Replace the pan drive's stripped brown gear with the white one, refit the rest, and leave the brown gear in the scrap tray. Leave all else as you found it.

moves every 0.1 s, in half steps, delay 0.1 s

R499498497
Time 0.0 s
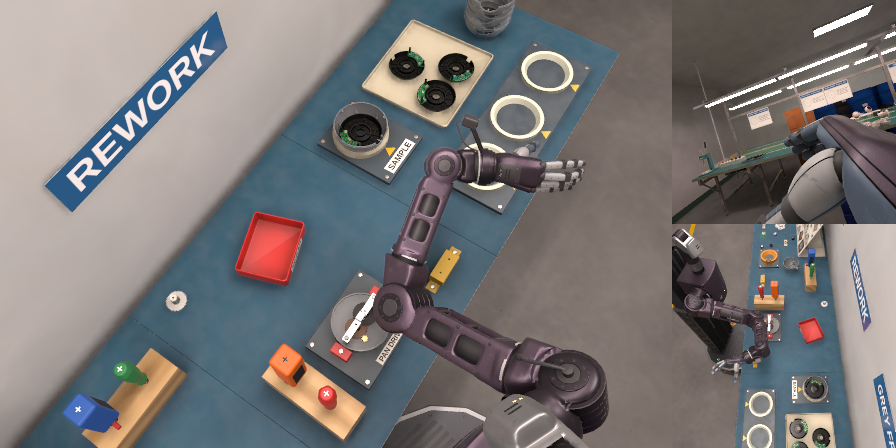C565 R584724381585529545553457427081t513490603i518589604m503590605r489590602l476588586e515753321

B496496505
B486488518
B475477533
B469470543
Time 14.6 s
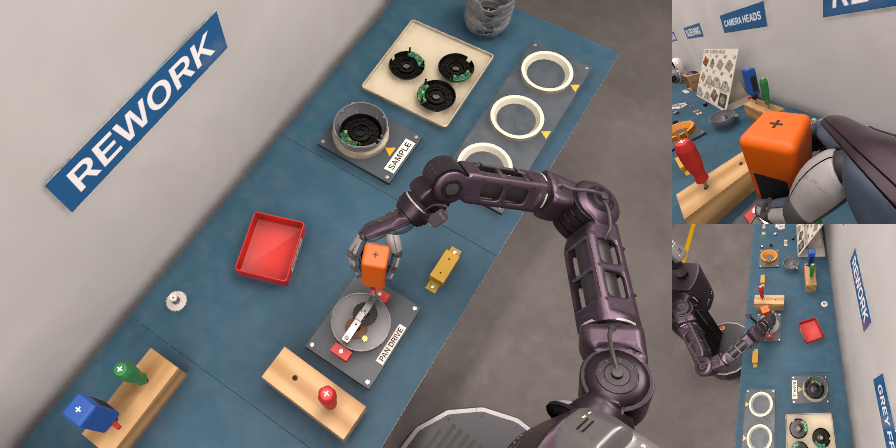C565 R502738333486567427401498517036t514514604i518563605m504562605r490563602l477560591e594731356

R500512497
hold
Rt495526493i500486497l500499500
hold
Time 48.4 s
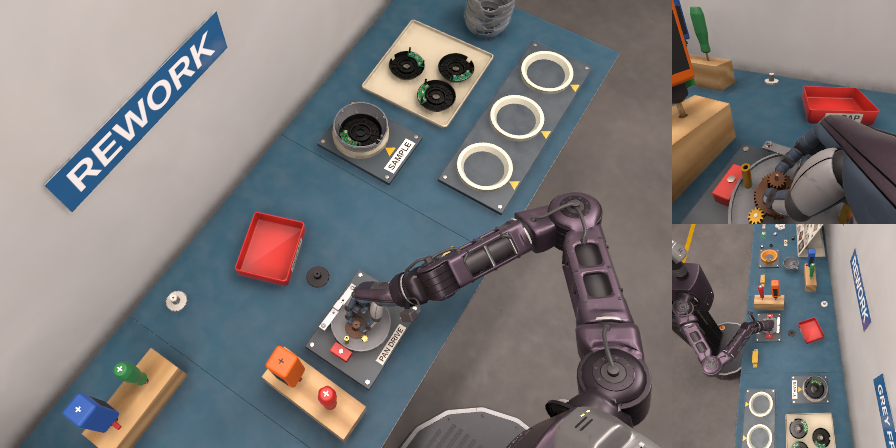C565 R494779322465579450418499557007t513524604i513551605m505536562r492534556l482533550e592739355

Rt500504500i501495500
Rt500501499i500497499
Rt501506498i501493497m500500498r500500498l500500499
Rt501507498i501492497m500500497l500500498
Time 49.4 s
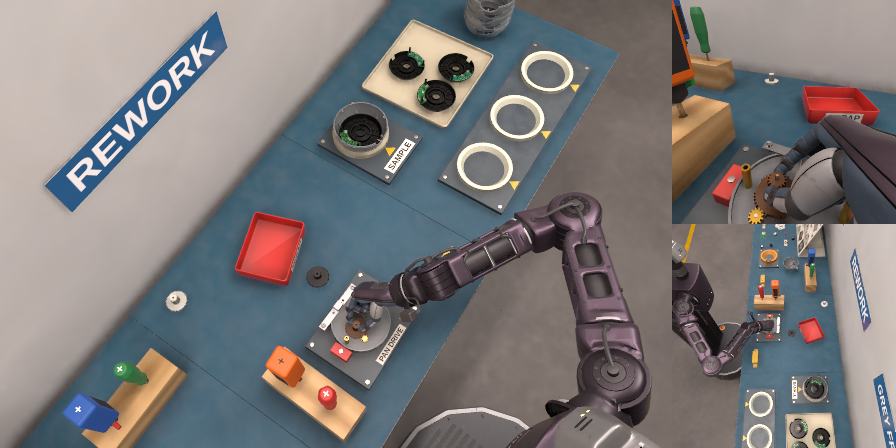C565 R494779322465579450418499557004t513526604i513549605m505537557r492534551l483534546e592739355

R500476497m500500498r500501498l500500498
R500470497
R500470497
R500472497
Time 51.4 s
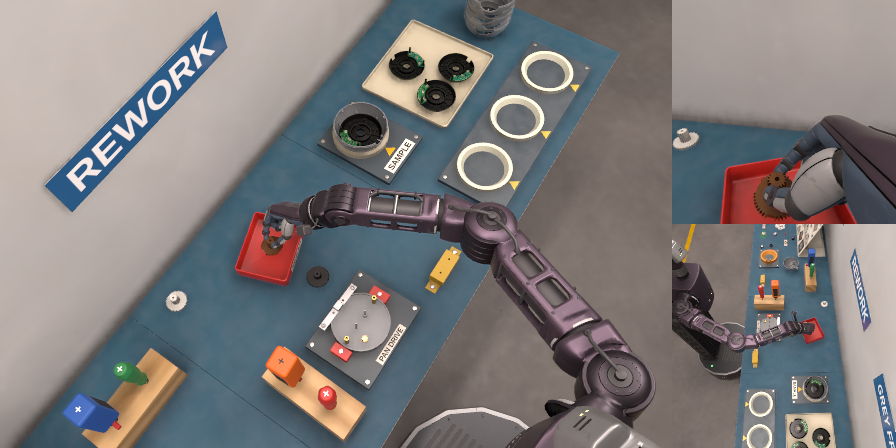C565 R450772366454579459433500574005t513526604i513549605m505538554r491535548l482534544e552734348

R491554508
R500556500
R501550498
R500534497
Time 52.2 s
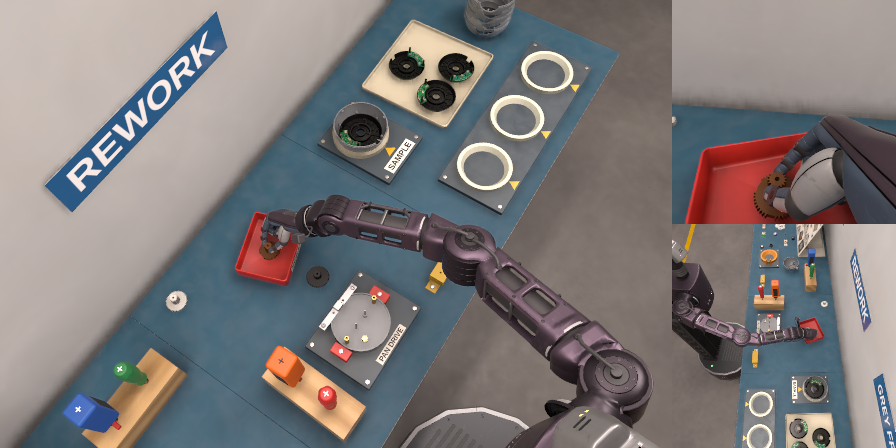C565 R447787368453579460435499576005t513526604i513549605m505538554r491535548l482534544e544742341

hold
Rt500505499i501494498
Rt500502500i500498500
Rt500499500i500501500
Rt500497500i499503500
Rt500495500i499505500
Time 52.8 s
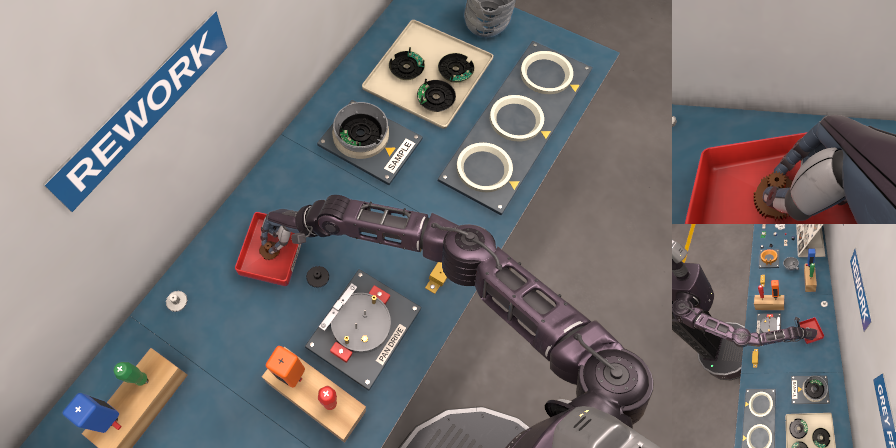C565 R447787368453579460435499576006t513525604i513550606m505538554r491535548l482534544e544742341

Rt500494500i499509500m500500502r500499502l500499502
Rt500497500i500507500m500499505r500498503l501498503
Ri500504500m500500504r501498503l500499504
Rm500501503r500500504
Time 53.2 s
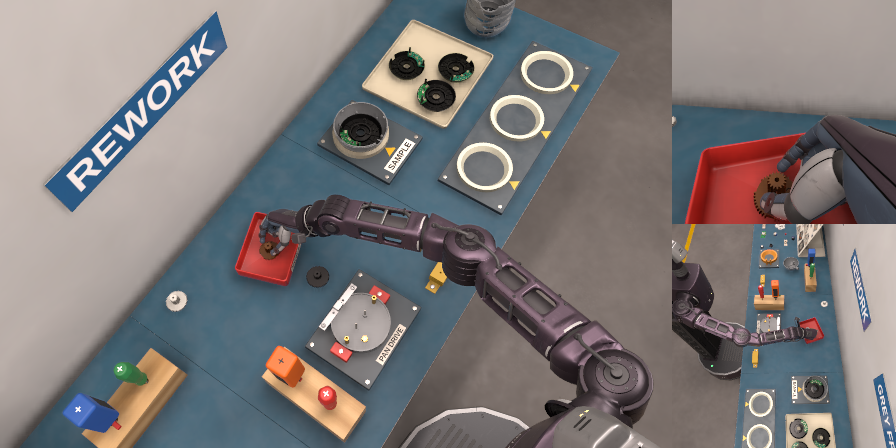C565 R447787368453579460435499576016t512520604i512558606m505537557r491534550l482533546e544742341

Rm500500502l500500502
R501496496m500500502r500501503
R501480496r500500502l500500501
R501464498m500500502l500500501
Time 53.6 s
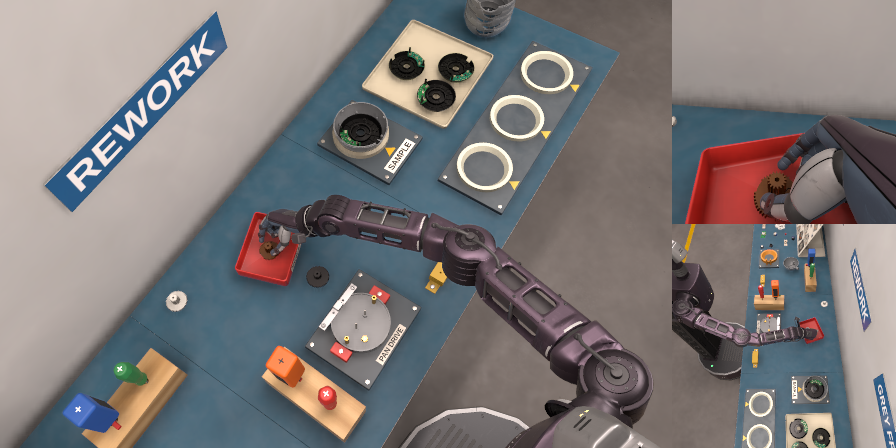C565 R448786368453579460435499576016t512520604i513559606m505537560r492534554l482533549e544741341

R498458496500502500500
R493462492500506500500t500497500i500503499
R485474486500512500500m500499501
R477484480500520500500i500502500
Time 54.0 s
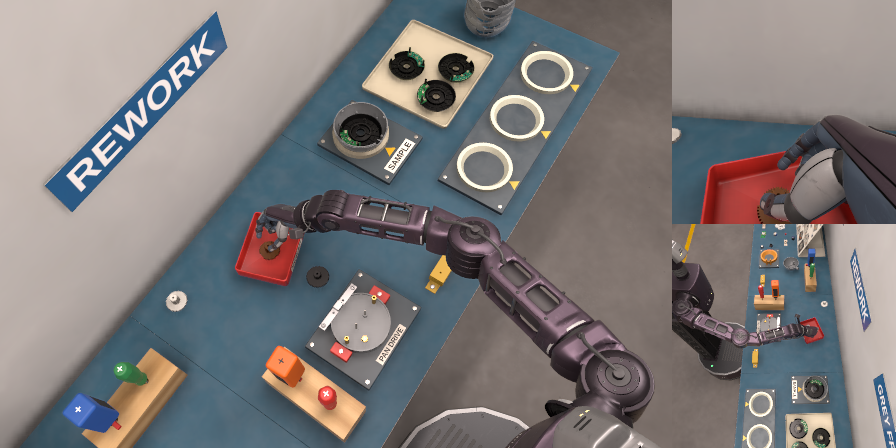C565 R447779368452579461436499577017t512519604i513560605m505537562r492534556l482533550e546738343

R470496474500526500500
R468500473500528500500e472484484
R477500480500518500500e478490486
hold
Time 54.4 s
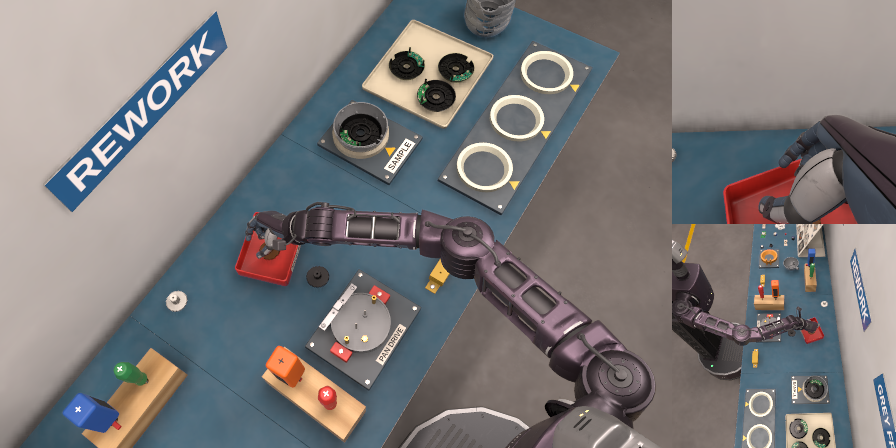C565 R441778364447579470450500587020t512517604i513562605m505536562r492534556l482533550e542734341

R501500498
hold
hold
hold
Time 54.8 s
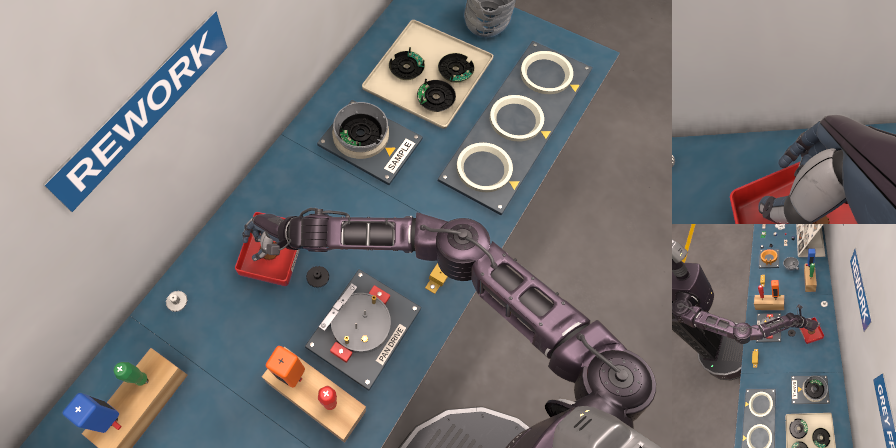C565 R440778363446579471453500588020t512517604i513562605m505536562r492534556l482533550e541734341

B503500505
B512500519
B524501537
B534502550
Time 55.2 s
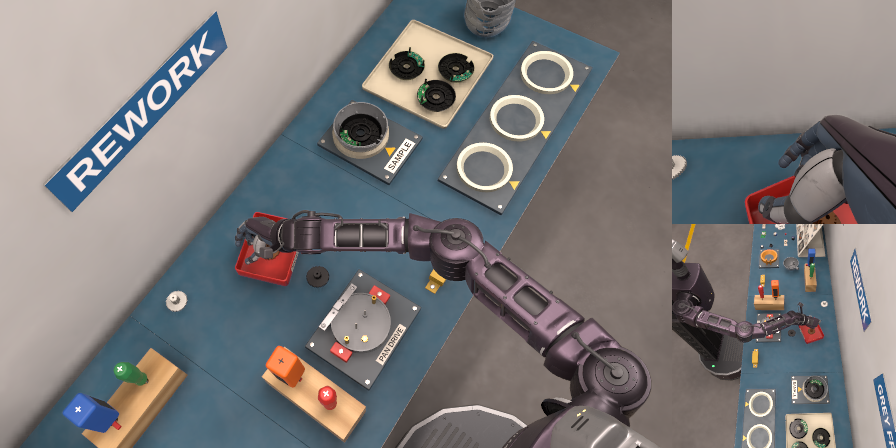C565 R434777360447579469449499586020t512517604i513562605m505536562r492534556l482533550e537734341

B537502555
B533501549
B524501537
B512501519
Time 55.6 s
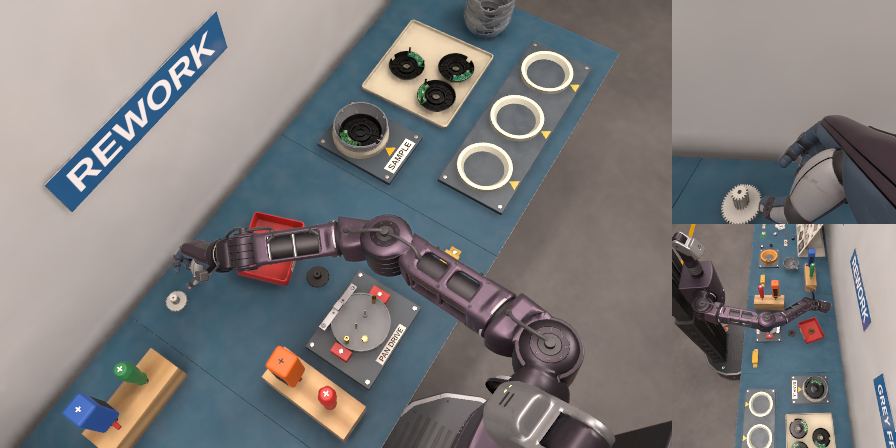C565 R403778347453579461437500577020t512517604i513562605m505536562r492534556l482533550e510734343

hold
hold
hold
hold
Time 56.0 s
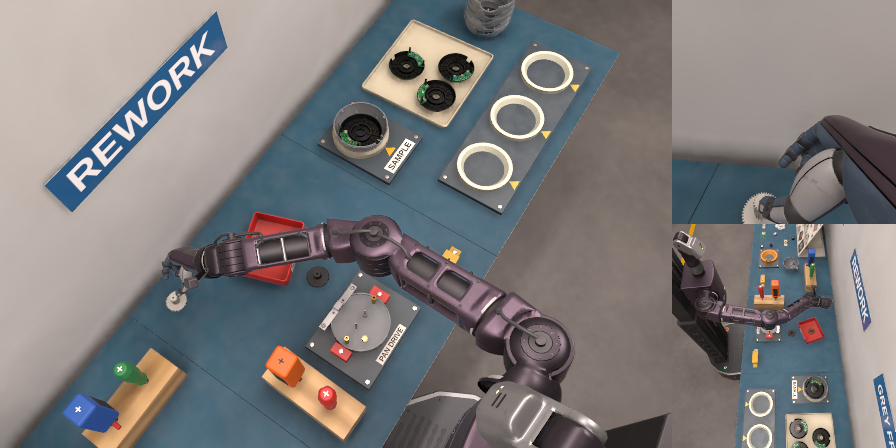C565 R401777344453579461435499576020t512517604i513562605m505536562r492534556l482533550e504734343

hold
hold
hold
R501514492
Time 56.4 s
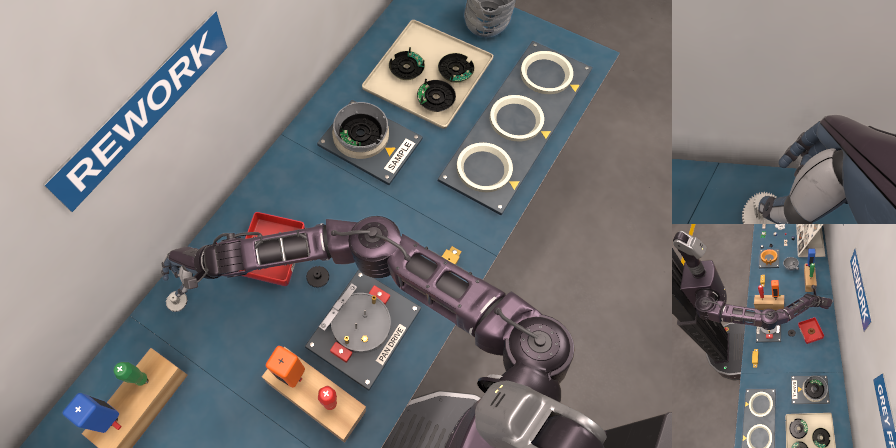C565 R401778344453579461435500576020t512517604i513562605m505536562r492534556l482533550e504734343

R497530487
R495536485
R495532485
R495526488
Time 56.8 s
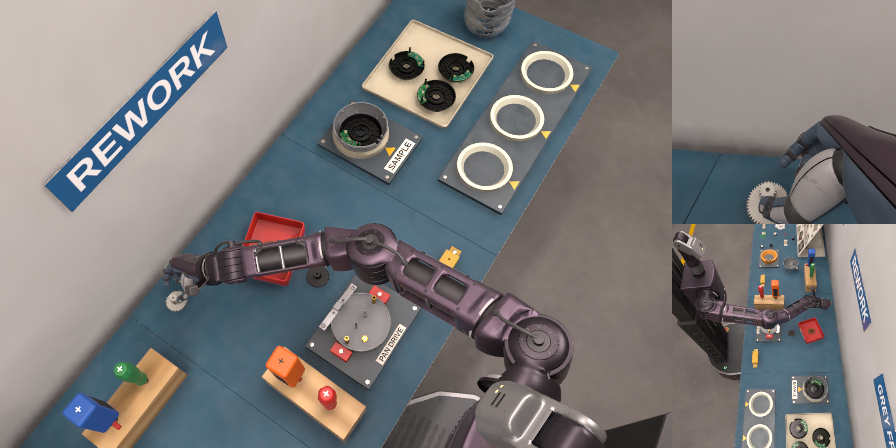C565 R400784342453579461435500576020t512517604i513562605m505536562r492534556l482533550e503737341

R495520491
R496512493
hold
hold
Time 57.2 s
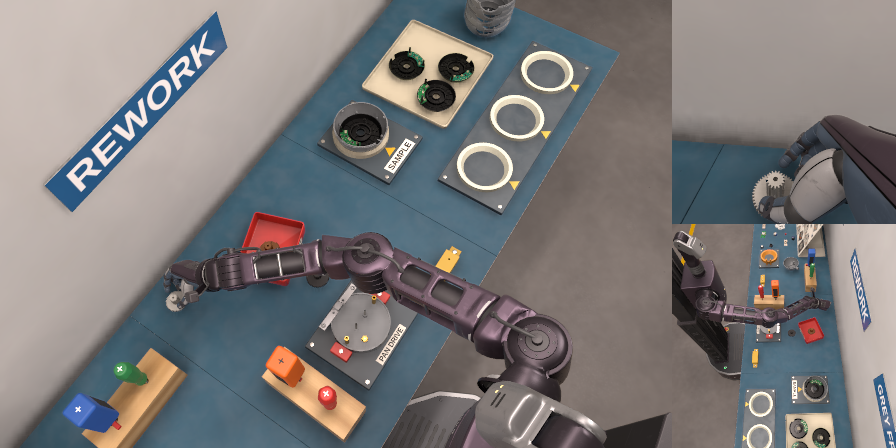C565 R399788341453579461435500576020t512517604i513562605m505536562r492534556l482533550e501740338

Rt500505500i500495500
hold
Rt500505500i500495500
Rt500504500i500495500
Rt500503500i500495500
